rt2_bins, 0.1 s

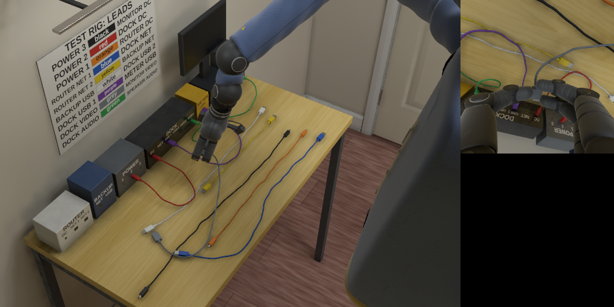R 780 -271 91, 29 6 -96, -32 95 -4, 8, tips 0 -19 159, 15 7 161, -15 16 161. Base. Camera -13 810 1370, 39 -61 -69, -84 -55 0

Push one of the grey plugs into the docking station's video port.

0 139 113 124 128 128 119 255 128 128 128 128 128 128 128 128 128 128 128 128
